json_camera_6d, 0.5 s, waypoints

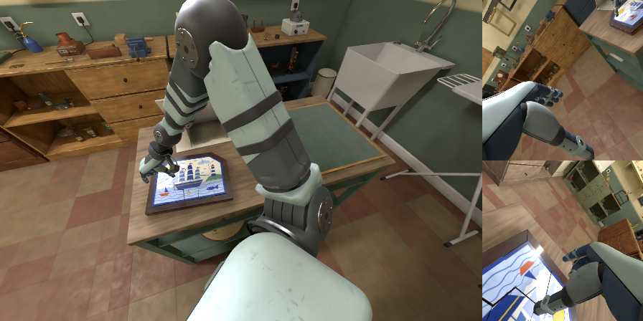R -284 61 559, 3 59 81, -97 22 -12, 52, tips 13 -5 105, 12 83 105, 5 37 61, -8 34 55. L -521 310 129, -1 60 80, 42 73 -54, 81, tips 13 10 103, 18 -89 104, 3 -90 105, -11 -90 102. Base. Head -55 53. Camera 566, 0 -61 -80
{"right": {"position": [-0.284, 0.061, 0.559], "rotation": [0.249, 0.777, -0.578, -0.968, 0.218, -0.125], "gripper": 0.052, "thumb": [0.013, -0.005, 0.105], "index": [0.012, 0.083, 0.105], "middle": [0.005, 0.037, 0.061], "ring": [-0.008, 0.034, 0.055]}, "left": {"position": [-0.521, 0.310, 0.129], "rotation": [0.906, -0.333, 0.259, 0.422, 0.726, -0.543], "gripper": 0.081, "thumb": [0.013, 0.010, 0.103], "index": [0.018, -0.089, 0.104], "middle": [0.003, -0.090, 0.105], "ring": [-0.011, -0.090, 0.102]}, "base": [0.000, 0.000, 0.000], "head": [-0.958, 0.919]}

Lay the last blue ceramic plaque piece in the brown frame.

{"right": {"position": [-0.173, -0.024, 0.535], "rotation": [0.251, 0.773, -0.583, -0.968, 0.210, -0.139], "gripper": 0.052, "thumb": [0.013, -0.005, 0.105], "index": [0.013, 0.083, 0.105], "middle": [0.005, 0.037, 0.062], "ring": [-0.008, 0.033, 0.056]}, "left": {"position": [-0.520, 0.310, 0.129], "rotation": [0.906, -0.333, 0.259, 0.422, 0.726, -0.543], "gripper": 0.081, "thumb": [0.013, 0.010, 0.103], "index": [0.018, -0.089, 0.104], "middle": [0.003, -0.089, 0.105], "ring": [-0.011, -0.090, 0.102]}, "base": [0.000, 0.000, 0.000], "head": [-0.957, 0.919]}
